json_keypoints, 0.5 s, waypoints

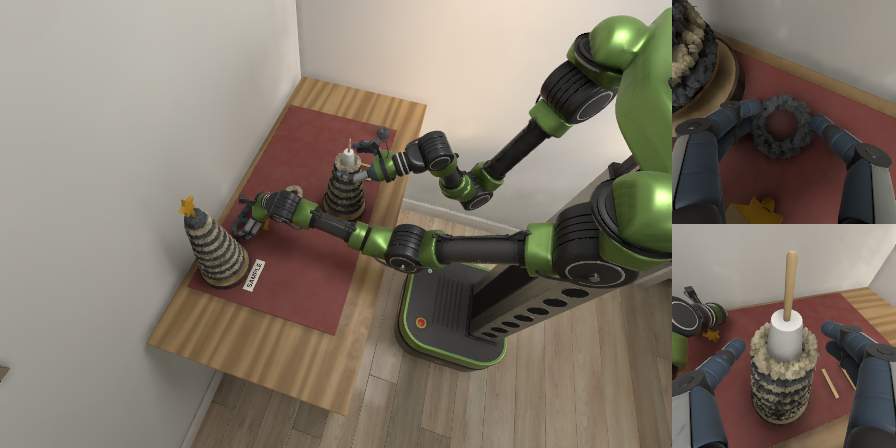R 584 4 1068, 85 -29 -44, -26 -96 12, 83, tips 0 -50 145, 12 46 147, -12 53 147. L 882 186 850, 62 36 -70, 41 -91 -10, 55, tips 0 37 145, 12 -32 146, -12 -40 147. Base. Camera 461 610 1771, 12 -49 -86, -96 -29 3
{"right": {"points": [482.0, 38.8, 1121.4, 597.2, 53.3, 1061.9, 570.5, -44.9, 1074.6], "thumb": [0.0, -50.3, 145.4], "index": [11.5, 46.1, 146.5], "middle": [-11.5, 52.5, 147.0]}, "left": {"points": [807.2, 142.9, 933.7, 897.3, 151.8, 846.4, 866.5, 220.2, 854.2], "thumb": [0.0, 36.6, 145.4], "index": [11.5, -32.1, 145.8], "middle": [-11.5, -39.7, 146.8]}, "base": [0.0, 0.0, 0.000]}

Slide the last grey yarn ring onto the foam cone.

{"right": {"points": [435.4, -5.5, 1188.3, 544.1, -6.9, 1116.4, 503.5, -99.5, 1129.0], "thumb": [0.0, -48.3, 145.4], "index": [11.5, 45.9, 146.4], "middle": [-11.5, 49.0, 146.8]}, "left": {"points": [771.6, 106.8, 1041.8, 860.6, 124.4, 957.9, 835.8, 178.1, 963.8], "thumb": [0.0, 28.5, 144.5], "index": [11.5, -29.4, 145.9], "middle": [-11.5, -28.4, 145.6]}, "base": [0.0, -0.2, 0.000]}
